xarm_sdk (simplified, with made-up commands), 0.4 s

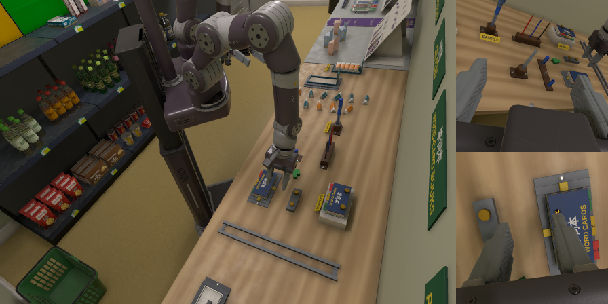R 199 -448 83, -24 -14 -96, -76 65 10, 44. L 299 67 258, 41 -87 -29, -81 -49 33, 94. Base. Camera 39 -976 813, 3 71 -71, 96 -22 -17
right.set_servo_cartesian([198.7, -447.5, 83.3, 174.2, -14.9, -129.1])
right.set_gripper_position(398)
left.set_servo_cartesian([298.7, 66.8, 258.3, 131.3, -63.8, -13.0])
left.set_gripper_position(850)
base.move(0.0, 0.0, 0.0)

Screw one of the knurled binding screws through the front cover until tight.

right.set_servo_cartesian([225.4, -492.2, 67.6, 176.5, -2.4, -127.2])
left.set_servo_cartesian([298.7, 65.4, 258.3, 131.5, -63.8, -13.3])
